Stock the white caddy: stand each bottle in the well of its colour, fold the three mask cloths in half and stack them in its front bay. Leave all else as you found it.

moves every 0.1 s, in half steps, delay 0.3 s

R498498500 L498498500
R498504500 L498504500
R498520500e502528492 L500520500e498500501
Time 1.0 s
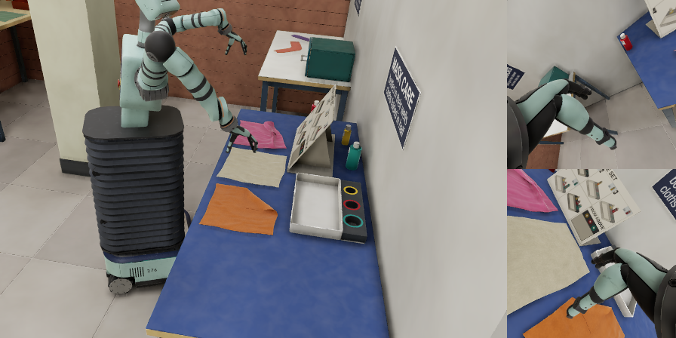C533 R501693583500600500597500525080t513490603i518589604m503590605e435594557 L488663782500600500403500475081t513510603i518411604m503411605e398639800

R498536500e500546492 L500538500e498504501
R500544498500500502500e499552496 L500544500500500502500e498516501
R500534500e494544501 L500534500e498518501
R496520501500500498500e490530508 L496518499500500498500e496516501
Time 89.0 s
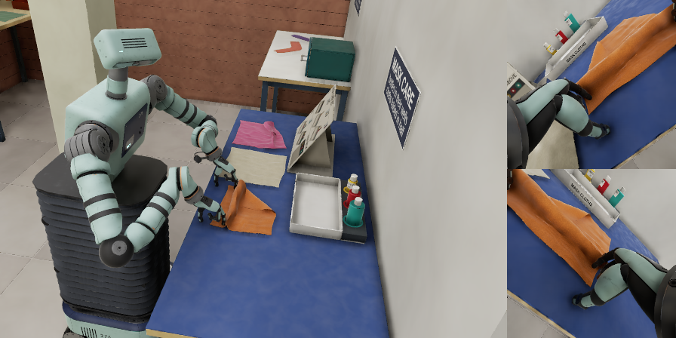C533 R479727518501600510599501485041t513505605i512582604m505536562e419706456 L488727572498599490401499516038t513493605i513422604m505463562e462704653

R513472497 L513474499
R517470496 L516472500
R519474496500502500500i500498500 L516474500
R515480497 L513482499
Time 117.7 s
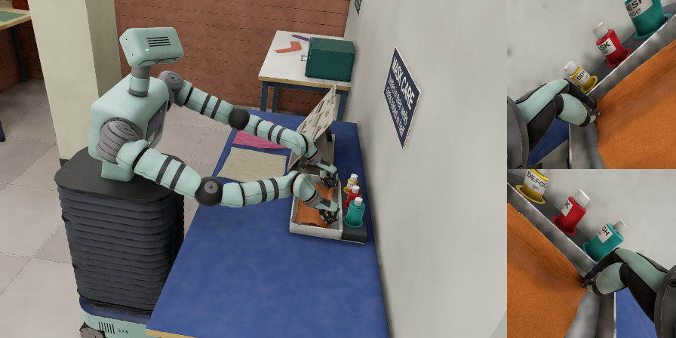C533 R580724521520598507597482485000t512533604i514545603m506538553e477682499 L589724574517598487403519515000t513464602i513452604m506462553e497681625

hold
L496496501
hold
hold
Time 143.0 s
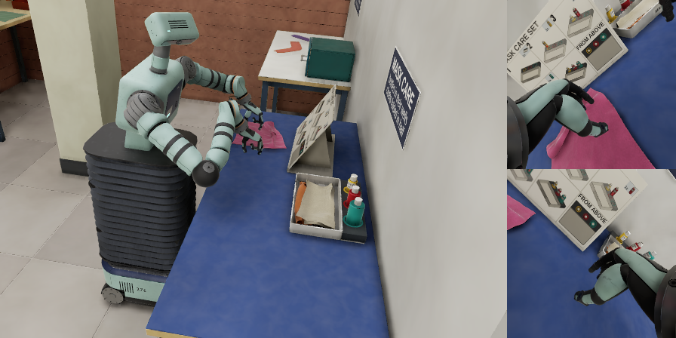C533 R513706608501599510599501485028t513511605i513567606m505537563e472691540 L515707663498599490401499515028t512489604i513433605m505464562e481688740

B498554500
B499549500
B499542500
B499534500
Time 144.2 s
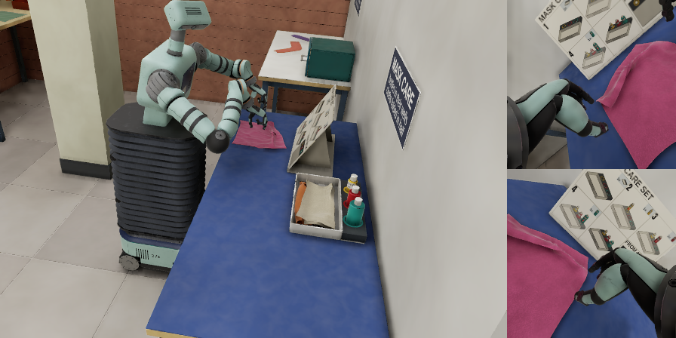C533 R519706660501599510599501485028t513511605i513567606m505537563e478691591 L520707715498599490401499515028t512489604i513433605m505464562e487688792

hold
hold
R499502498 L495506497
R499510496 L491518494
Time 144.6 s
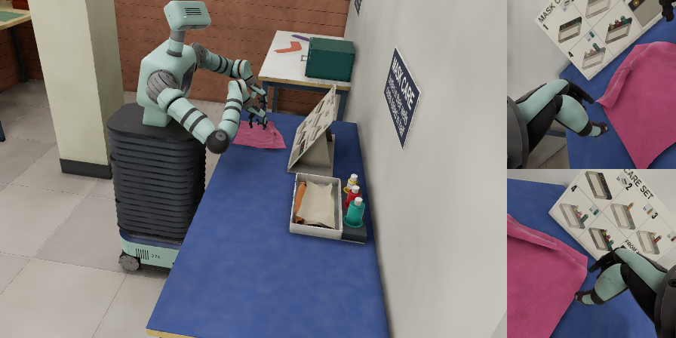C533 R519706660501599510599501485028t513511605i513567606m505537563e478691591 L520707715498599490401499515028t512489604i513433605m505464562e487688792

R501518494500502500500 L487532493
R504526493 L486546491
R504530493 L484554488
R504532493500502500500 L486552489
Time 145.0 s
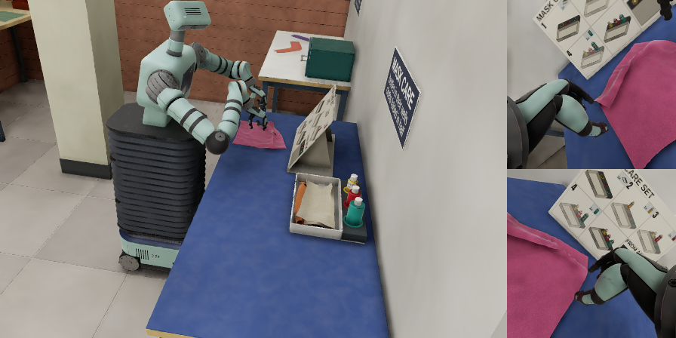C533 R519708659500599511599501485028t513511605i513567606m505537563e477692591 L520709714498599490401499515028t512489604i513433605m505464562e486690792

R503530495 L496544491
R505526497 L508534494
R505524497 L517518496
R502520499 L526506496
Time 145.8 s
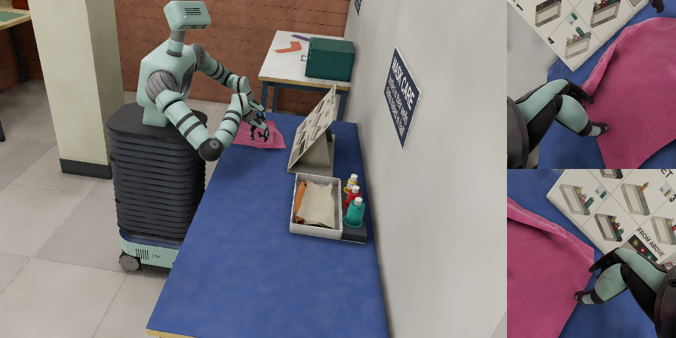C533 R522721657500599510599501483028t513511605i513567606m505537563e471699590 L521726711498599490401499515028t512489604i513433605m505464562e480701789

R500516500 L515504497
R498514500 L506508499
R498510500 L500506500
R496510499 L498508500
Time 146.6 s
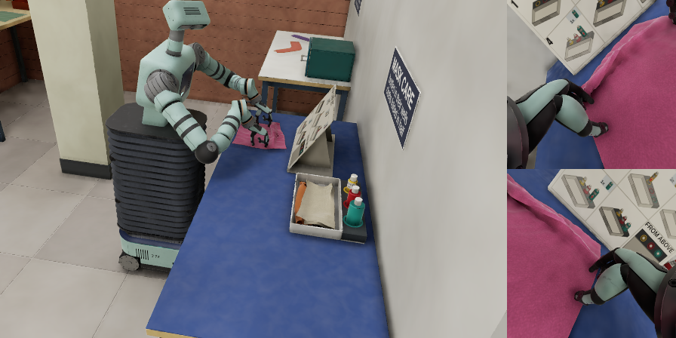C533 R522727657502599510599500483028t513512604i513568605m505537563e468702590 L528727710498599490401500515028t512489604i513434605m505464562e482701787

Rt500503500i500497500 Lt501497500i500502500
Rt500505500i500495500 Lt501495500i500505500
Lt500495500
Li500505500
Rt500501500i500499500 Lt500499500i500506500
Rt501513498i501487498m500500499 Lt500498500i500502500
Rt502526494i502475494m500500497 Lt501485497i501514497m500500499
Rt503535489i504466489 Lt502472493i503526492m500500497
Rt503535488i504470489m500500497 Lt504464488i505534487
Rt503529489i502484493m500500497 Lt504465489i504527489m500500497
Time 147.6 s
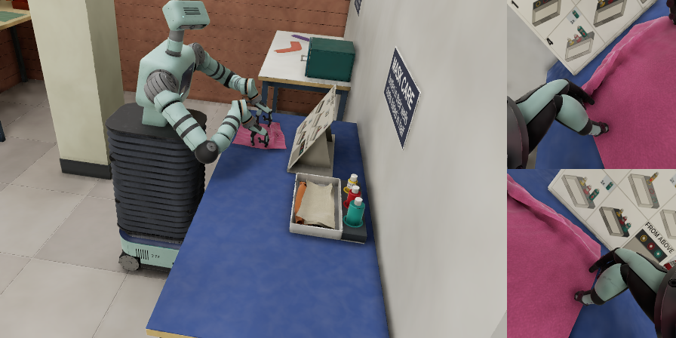C533 R523727657502599510599500483028t513512604i513568605m505537563e469702590 L529727710498599490401500515028t512489605i513435606m505464562e482701787

Rt502518493i501489496 Lt503476490i503514494m500500497
R500498500t499486505i496512507m500500504 L500498500t499513504i497486507m500500503
Ri496511506 Lt499513504i497488507
Ri497508505m500500504 Li498491505
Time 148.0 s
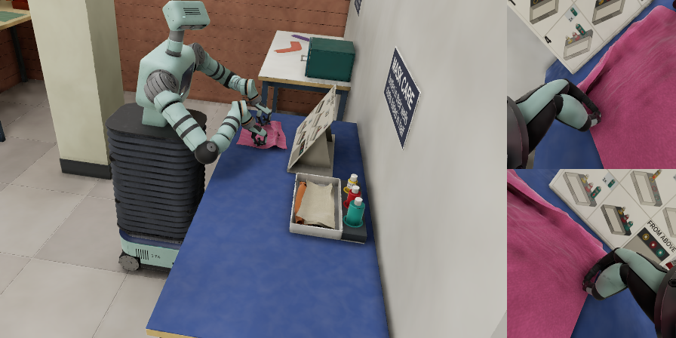C533 R522728657501599510599501483000t513534600i516541598m505537559e468703590 L528728710497599490401499515000t513468600i516461598m505463560e482701786

Ri499503503 Li499496503
Ri500502502 Li499499502
Ri500499501
R496502499t500500501i499509501 L496502499t499501501i498490501
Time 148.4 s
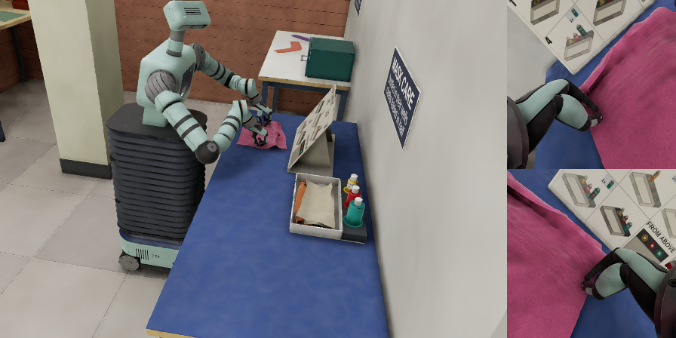C533 R523728657501599510599501483000t513530602i514545603m505537562e469702590 L529728710498599490401499515000t513472602i514455603m505464562e482701787

R496500499t499501501i498511501 L496498499t499500501i498488501
R496494499t499500501i498513500 L496492499t499501502i498485501
R498486500t499499501i498512500 L496486501i499488500
R500482500500500502500t499494501i499511500 L494484501500500502500t500505500i500491500
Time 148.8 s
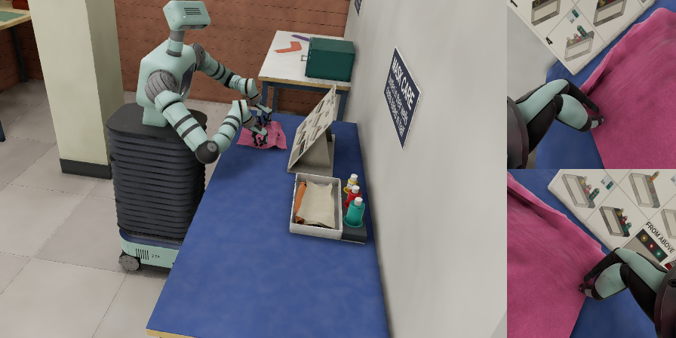C533 R523727657501599510599501483002t513525604i514544605m505537562e469702590 L529727710498599490401499515003t513475604i514455605m505464562e482701786

R500482502501500504500t500489500i500509500 L489488502501500504500t500510499i500492500
R502486500501500504500t500493500i500502501 L485492503t500505499i500500501
R504492499501500504500t500491499i500504500 L485498503501500504500t500508500i500497500
R508496500499500504500t500496499i500501500 L489502502t500504500i500499500
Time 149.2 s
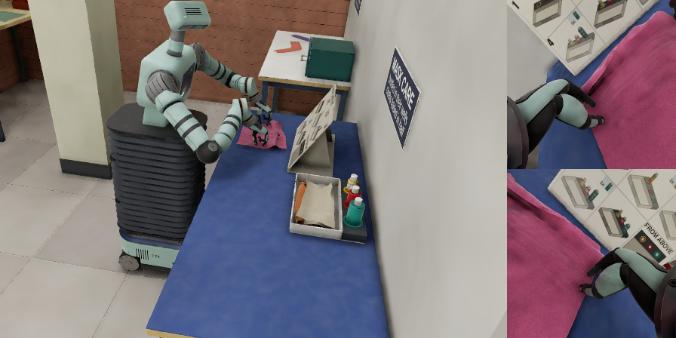C533 R523726657500599510599502483010t512525605i512559605m505537562e470701591 L528726710497599490401498515012t512476605i512440605m505463562e483700787

R510498500499500504500t500492500i500507500 L496504501501500504500t500509500i500492500
R511502498t500490500i500510500 L506504499t500510500i500490500
R509504496 L519502496
R507506497 L526500494
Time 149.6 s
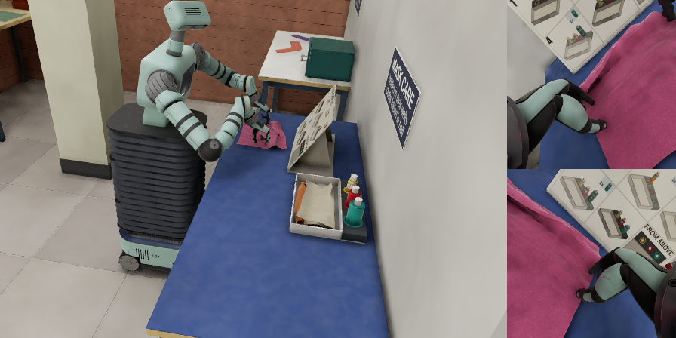C533 R524724657497599510598505483022t512515604i512564605m505537562e471700591 L526725710494599491401495515023t512485605i513436605m505463562e483699787

R507508497 L530498495500500500500
R504508499 L526500496t501501500
R502508499 L515504497
R498508500502500500500 L504504499
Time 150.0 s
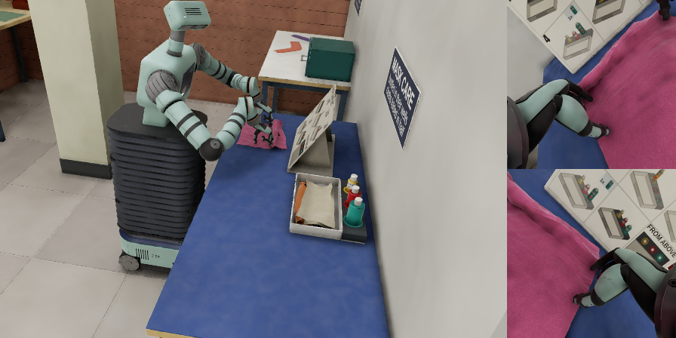C533 R526725657496599510598506483036t512506604i512573605m505537562e472700592 L529727710492599491401494515037t512494605i512427606m505463562e485699786

R494508501 L498506500
R492508500 L494508501i500496500
R487508501i501498501 L487508501i500496500
R487510501500500502500i501496501 L487510501i500497500
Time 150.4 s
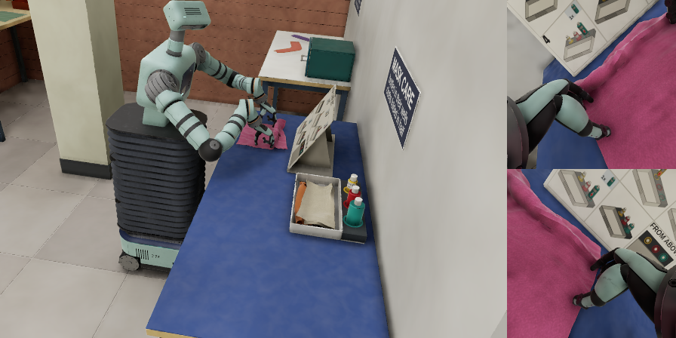C533 R527727657496599511598506483037t512505604i512574605m505537562e471700592 L533727709493599491401494515036t513495605i513429606m505463562e486699784

R489512502498500500500i501493501 L489512502500500498500
R492514500499500498500i501491501 L492514500500500498500
R494516501i501489501 L496514501500500500500
R496516501500500502500t500507500i500487501m500500499 L498514500t500499500i501504501
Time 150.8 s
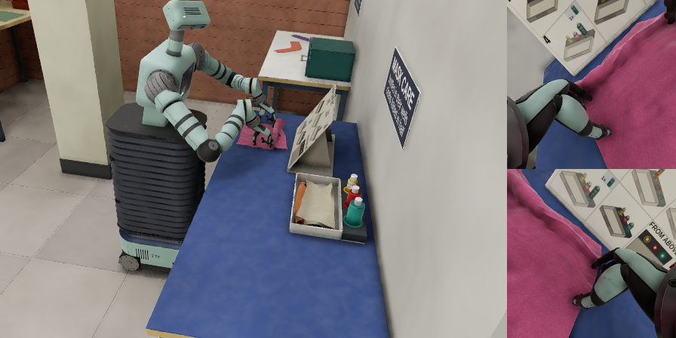C533 R526727657497599511598504483040t512505604i512580605m505537562e470701591 L532727709494599491401495515039t513495605i512424605m505463562e485699785

Rt501516499i501479501m500500497 L498514500501500502500t500491500i501512501m500500498
Rt502525497i502471499 Lt500483499i501519500m500500497
Rt502523497i502472499m500500497 Lt501478498i502525499
Rm500500497 Lt501477497i502527498m500500497
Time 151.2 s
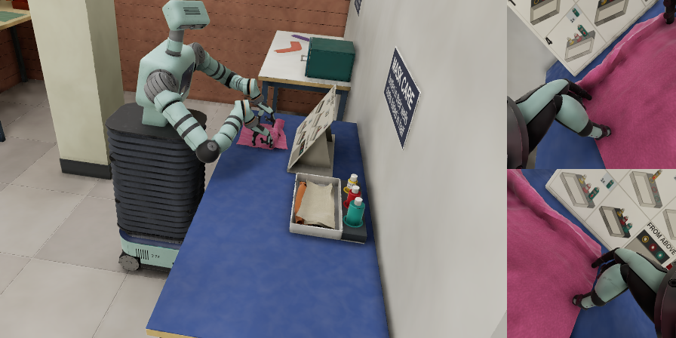C533 R525728657500599510599501483040t512506604i513581605m505537562e469702591 L531727710497599490401499515040t513495605i512422605m505463562e483700786

Ri501475498 Lt501478497m500500497
Rt500508498i501474497m500500497 Lt501483496i502526496
Rt500501500i501479498 Lt501494499i502522497m500500497
Rt499496502i500483499m500500498 Lt500501500i501518498
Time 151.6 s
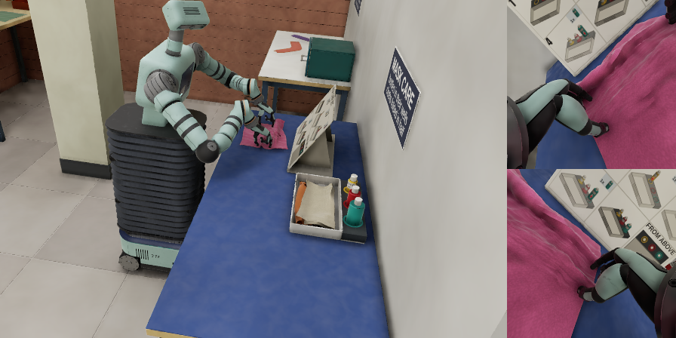C533 R525727657502600510599500483019t514524602i513575605m505537559e469702591 L531727709498600490401499515029t513486604i512426605m505463559e484700785

Rt499493503i500486500m500500498 Lt499506502i501515499m500500498
Rt499492502i500487500m500500498 Lt499507502i501513500m500500498
Rt499493501i500489500m500500499 Lt500507502i501512500m500499498
Rt499491501i500489500m500500501 Lt500506501i501511500m500499500
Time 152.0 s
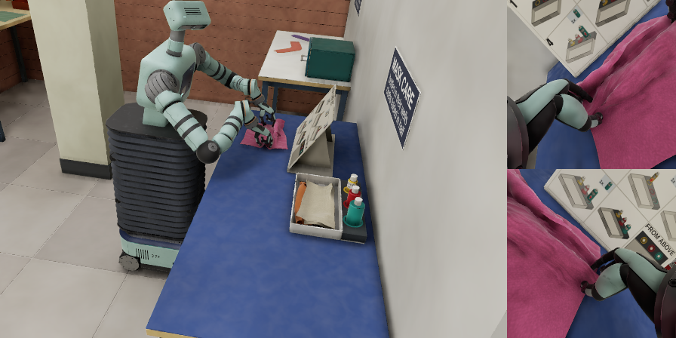C533 R526728657503599510599499483014t514529602i513573605m505537556e469702591 L532728709499600490401501515013t514472602i513429605m505463556e483701785

Ri500489500m500500503 Lt499507501i500511500m500500502
Lm500501503
R494514501t500502500i501480499m500500503 Lt500497499i501519498m500501503
R494512501t501513497i502469496m500500501 L494512501t501485495i503531494m500500501
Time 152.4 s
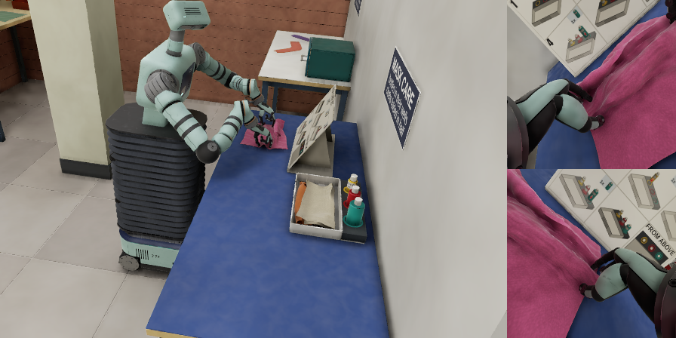C533 R525728657502599510599499483018t513525603i512575605m505537554e469702591 L532728709499600490401501515019t513476603i513427605m505463554e483701786

Rt503524491i504458490m500500499 Lt503475490i505541488m500499499
R494512501m500500497 Lm500500498
Rt502515493i506462488 Lt502484494i505532488m500500498
Rt501509497i505475490m500500498 Lt500486495i504522491m500500498
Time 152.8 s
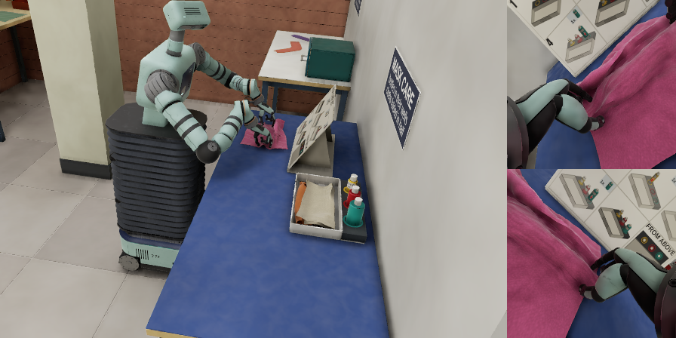C533 R525728657502599510599500483017t513526602i512575605m505537558e469702591 L532727709499600490401500515016t513475602i512429605m505464557e483701786

Rt501510496m500501498
L497508503t500485493i504523489m500499498
Rt501511495i505475489 Lt501484492i505524488
Rt501512494i505474488 Lt501483491
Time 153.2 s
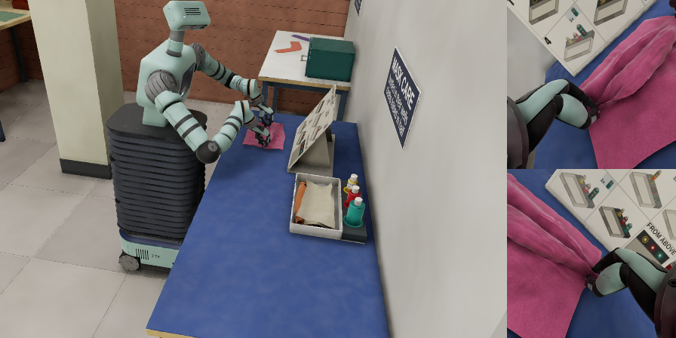C533 R525728657501599510599501483000t515542597i513553603m505537555e469702591 L531728709497600490401499515000t516462599i514451602m505463555e483701785

Li505525487
R494510501t501511495i505475489 Lt501484492i505523489
R496506501499498504500t500507497i504478491 L495504503t500487494i504520491
R495498503500496502500t500505499i503480493 L495496503500498500500t499489495i503518492
R498480501500494500500t500504499i503482493 L498478500500496500500t499490496i503517493
R501456502500494500500t500504499i503482493 L500456498500496498500t499491497i502515494
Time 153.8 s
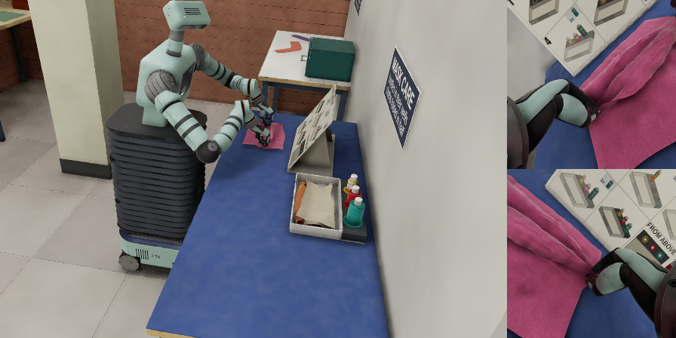C533 R525728657501599510599501483000t515543598i513553604m505538553e469702591 L531728709497599490401498515000t516462600i514452603m505462553e484701785

R506432501500494498500t500504499i503483494 L505432497499496496500t499491497
R511418498501496496500i503484494 L511418496499498494500i501510495
R519412496499498494500i503485495 L520410494499500494500t499507503i499495502m500501507
R517440498t499506498 L517438496499500496500t499503503i499498502m500501510
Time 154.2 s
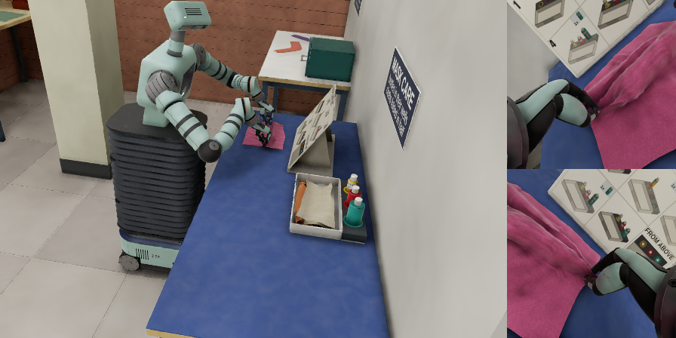C533 R526723657500600510599501487000t515541599i513552605m505538553e471700591 L532723709498600490401499513000t514461601i515456603m505462553e486699785

R506478499 Li499499502
Rt499506498 Lt500498501i500502501
R498496500 L498496500t500497500i500505500
Li501504499
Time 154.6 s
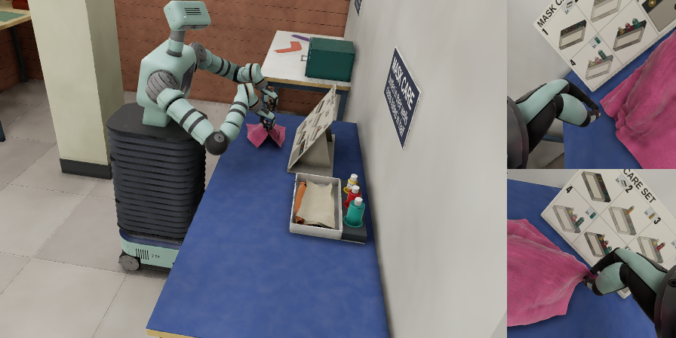C533 R529707657503599510599498489000t516539600i514551605m505538553e477692591 L536707708502599490401503512000t513466603i514453605m505464558e493690783

Lt501490497i502511496m500500498
Lt502483493i503517492m500500497
Lt501490497i501508497
Lt501496499i500501500m500500497
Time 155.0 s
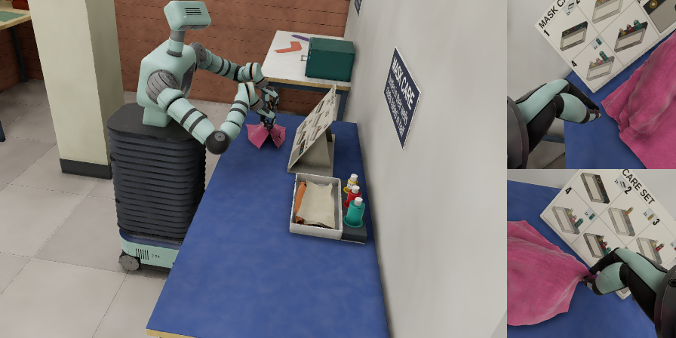C533 R530706657503599510599498489000t516539601i514551605m505538553e478691591 L536706708502599489401503512000t512465605i514455606m505463562e493690783

L496498499t501495499i500504499
L494500499t501500499i501500500
L495506497t500514501i499487502m500500502
L491512494500498502500t501526500i499476501m500500504
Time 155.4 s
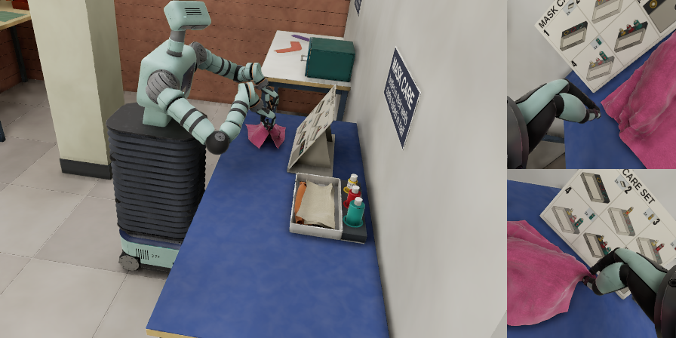C533 R530707657503599510599498489000t516539601i514551605m505538553e478691591 L536706708502599489401503512000t512464605i514456606m505463559e493690783

L486518491501496502500t500526499i498474500
L484524490501496502500t501518499i499478499
L484526490499496504500i499488497
L484526490499496504500i500496498
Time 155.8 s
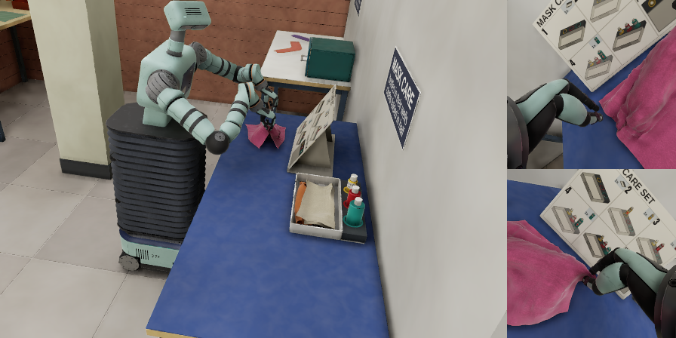C533 R530707657503599510599498489000t516539601i514551605m505538553e478691591 L535708708502599489401503511007t512475606i514448607m505463560e493691783

L486526491501496502500t500501500
L489530493501496502500
L491534494t500499500
L495532497
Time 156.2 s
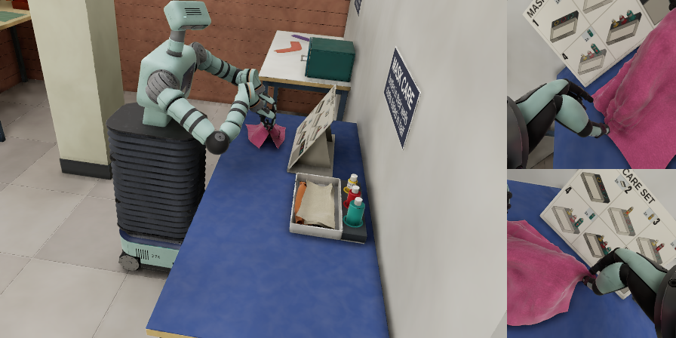C533 R530707657503599510599498489000t516539601i514551605m505538553e478691591 L532714706499599489400500508034t513492605i513428606m505463562e492695781

L498532500
L498530500
L498524500
L496516499
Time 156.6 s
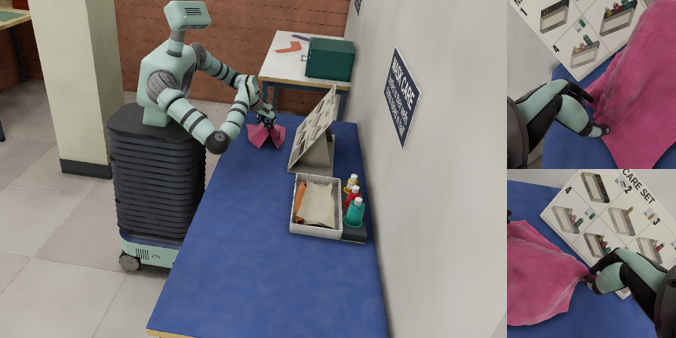C533 R530707657503599510599498489000t516539601i514551605m505538553e478691591 L530722704498600490400499506034t513492604i513429605m505463562e489699780

L498508500
L498506500
R498498500 Li500501500
hold
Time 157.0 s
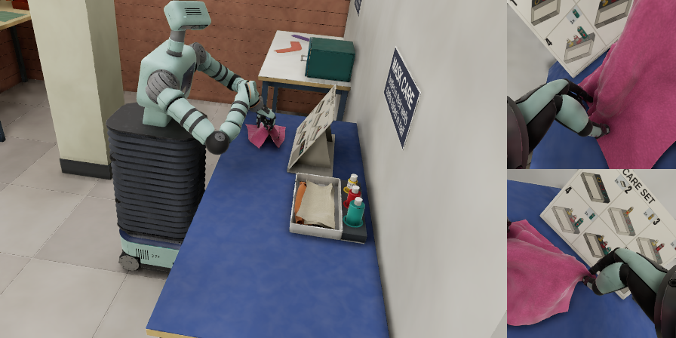C533 R530707657503599510599498489000t516539601i514551605m505538553e478691591 L530727704499600490400499506034t513492604i513429605m505463562e487701780

hold
Lt500499500i500502500
Lt500495500i500506500
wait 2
Li500501500
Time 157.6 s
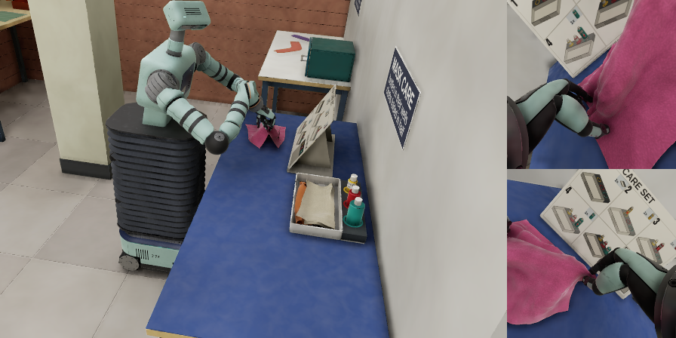C533 R529707657503599510599498489000t516539601i514551605m505538553e477692591 L530727704499599490400500506033t512492604i512429605m505463562e487702780

hold
Lt500498500i500502500
L498506501t501485499i501516499m500500499
Lt502472495i503529495m500500497
Lt503465491i504536491
Lt503467489i504533488m500500497
Lt503474489i503520491m500500497
Lt502480492
Lt502480491i502516492m500500497
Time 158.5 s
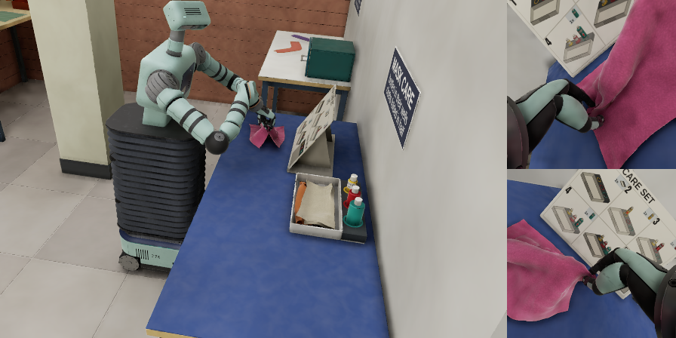C533 R529707657503599510599498489000t516539601i514551605m505538553e477692591 L530728705499600490400499506000t514469601i515456600m505463559e487702780

Lt502478490i503517491
Lt503478490i504518491m500500498
Lt503477489i504519490m500500498
L500500500t502478490i503518491m500500498
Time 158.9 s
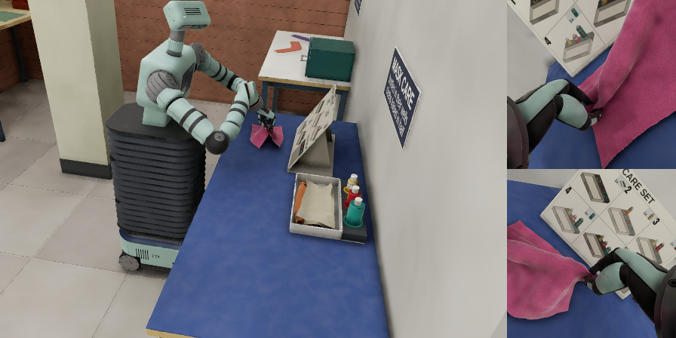C533 R529707657503599510599498489000t516539601i514551605m505538553e477692591 L530728704498599490400499506000t514467601i514456601m505463556e487702780

L500494500t502481492i503516493
R498498500500498500500 L500486502500498500500t501483493i502514494m500499498
R499496498500496500500 L499472504t501484494i502513495m500499499
R497496497500494502500 L497458503500498498500t501485495
R497496495500492502500 L497444503500496498500i501512495
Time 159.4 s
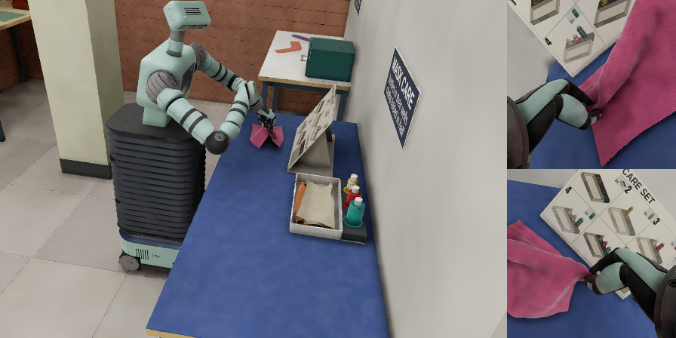C533 R529707657503599510599498489000t516539601i514551605m505538553e477692591 L530727704498599490400499506000t514468602i515456602m506463554e487702780

R499494494500492500500 L499436504500494498500i502512495
R503486495500494498500 L506430501501496496500
R510476494501496496500 L514428501499498494500t501487495
R518464494499500494500 L525426500499502494500
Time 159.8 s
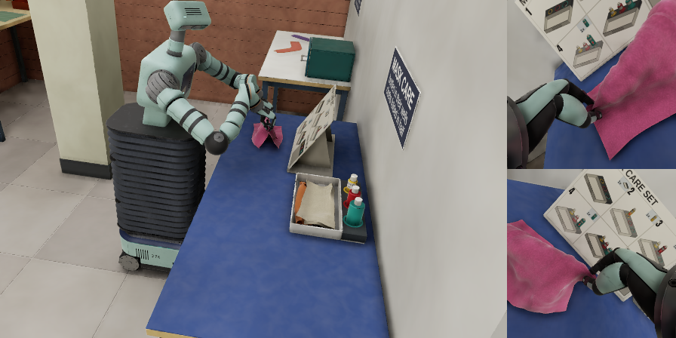C533 R530707656502600509600499494000t516539601i514551605m505538553e477691590 L530718705500599490400500503000t514467603i518456604m506462553e490698780

R522450495499504494500 L533422497500506492500
R526436494500508492500 L544422496500510490500i502512495
R528430494500512490500 L549426493500512490500
R523438497500512492500 L545436494498512491500e519482482
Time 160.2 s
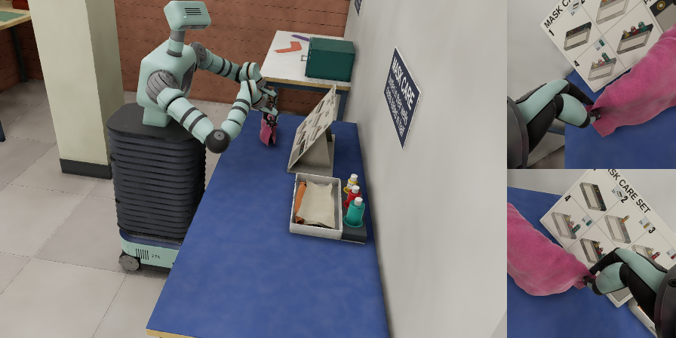C533 R533701655505599510600496496000t516539601i514551605m505538553e478689589 L535702705504599490400504503000t511467603i514456604m506462553e496690779

R517450498499510494500 L534448496499510494500e512490482
R511464498499506496500 L523464497499506496500e509492488
R505476497499504498500 L513478497499504498500
R500488498 L504490499500502498500
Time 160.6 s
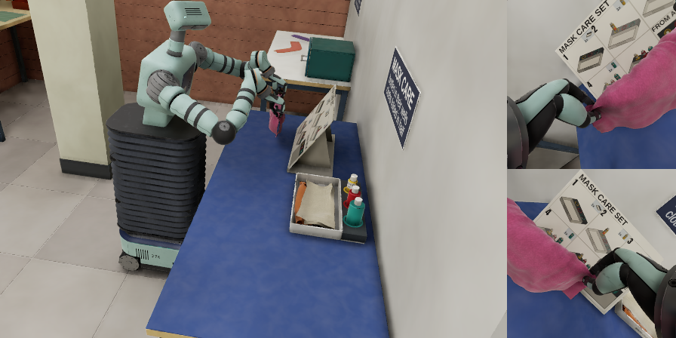C533 R539687654511599509599490488000t516539601i514551605m505538553e483680591 L545688704509599489401511512000t512467603i515456604m506462553e501682776

hold
L496496499
hold
hold
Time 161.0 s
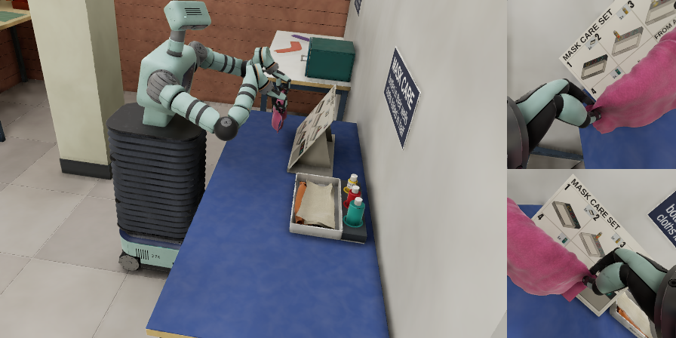C533 R541683653513599508598488485000t516539601i514551605m505538553e485676592 L549684704511599489402512515000t512467603i515456604m506462553e503681775

hold
hold
hold
hold
